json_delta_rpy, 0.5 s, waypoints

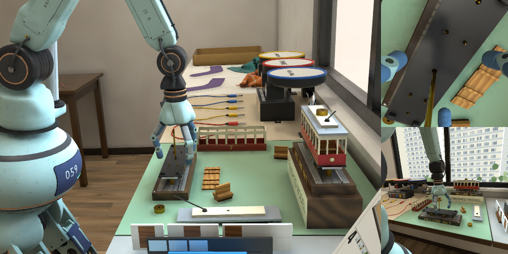R 377 36 72, 1 0 -100, 99 12 1, 93, tips 0 -54 147, 47 27 147, -47 27 146. Base. Camera 654 -997 478, -22 93 -30, 98 21 -6

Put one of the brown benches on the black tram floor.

{"arm": {"position": {"x": 6.0, "y": 2.9, "z": 92.2}, "rotation": {"roll": 0.2, "pitch": 0.8, "yaw": 0.1}, "grip": 0.35, "thumb": {"thumb_x": 0.0, "thumb_y": 23.0, "thumb_z": 0.1}, "index": {"index_x": -19.5, "index_y": -11.3, "index_z": 0.0}, "middle": {"middle_x": 19.9, "middle_y": -11.5, "middle_z": 0.1}}, "base": {"forward": -0.8, "left": -0.3, "turn_left": 0.0}}
